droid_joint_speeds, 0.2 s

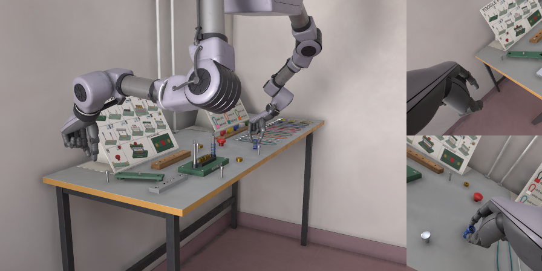R joints -18 48 57 113 -33 -65, 248 -596 43, 0 17 -98, 100 -1 0, 6, tips 15 31 125, 22 61 126, 5 43 74, -11 40 66, -27 38 59. L joints -23 22 119 31 -57 -4, 354 300 181, -4 -14 -99, -97 26 0, 15, tips 15 -25 124, 22 -67 126, 5 -44 74, -11 -40 66, -27 -38 59. Torso joints 674. Base. Camera -474 1121 496, 49 -84 -23, -87 -50 0

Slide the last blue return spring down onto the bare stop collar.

[0.00, 0.00, 0.00, 0.00, 0.00, 0.00, 1.00, 0.004, 0.023, -0.006, -0.003, -0.022, -0.011, 0.000, 0.000, -0.016, 0.001, 0.000, -0.012, 0.001, -0.001, -0.010, 0.00, 0.00, 0.00, 0.00, 0.00, 0.00, 0.84, 0.000, 0.000, 0.000, 0.000, 0.000, 0.000, 0.000, 0.000, 0.000, 0.000, 0.000, 0.000, 0.000, 0.000, 0.000, 0.000, 0.000, 0.000, 0.00]
